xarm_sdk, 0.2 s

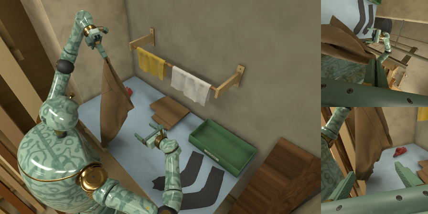R 397 -147 354, 1 98 -21, 100 -1 0, 90. L 419 138 673, -7 -77 -64, -6 -64 77, 3. Base. Camera 29 -680 1158, 48 52 -70, 72 -70 -2
right.set_servo_cartesian([397.4, -147.4, 353.8, -179.8, -78.0, 89.1])
right.set_gripper_position(699)
left.set_servo_cartesian([419.0, 138.5, 672.7, 129.8, 0.0, -5.5])
left.set_gripper_position(21)
base.move(0.0, 0.0, 0.0)

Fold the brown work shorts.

right.set_servo_cartesian([394.0, -147.7, 355.3, -180.7, -78.1, 90.0])
left.set_servo_cartesian([414.4, 137.8, 674.8, 129.7, -0.2, -5.6])
left.set_gripper_position(41)
